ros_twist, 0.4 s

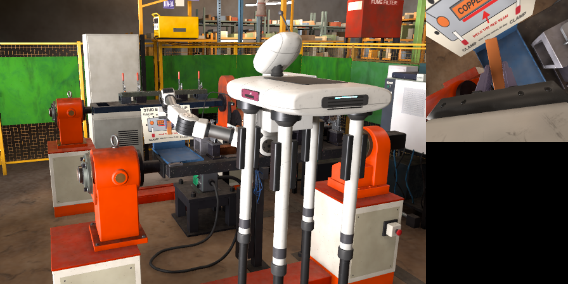R 840 275 1148, 51 -15 -85, -27 -96 1, 24. Base. Camera -1309 882 1602, 90 -36 -24, -37 -93 0

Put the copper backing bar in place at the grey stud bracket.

twist: {linear: {x: 0.016, y: -0.137, z: 0.089}, angular: {x: -0.02, y: 0.00, z: -0.71}}
gripper: {position: 0.000}
cmd_vel: {linear: {x: 0.000, y: 0.000}, angular: {z: 0.000}}
